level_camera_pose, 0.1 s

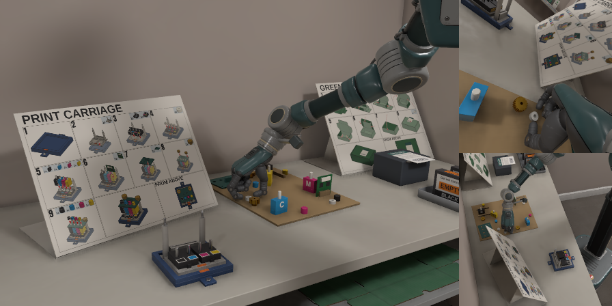R 52 439 1159, -1 100 0, -94 -1 -34, 15, tips 17 26 106, 17 68 108, 7 44 74, -10 40 66, -21 39 60. Base. Camera 445, 0 26 97, 100 -1 0
R513610540499600500406499466015t500500500i500500500m500500500r500500500l500500500 B500500500

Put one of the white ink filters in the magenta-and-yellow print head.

R513611540499600500406499466015t500499500
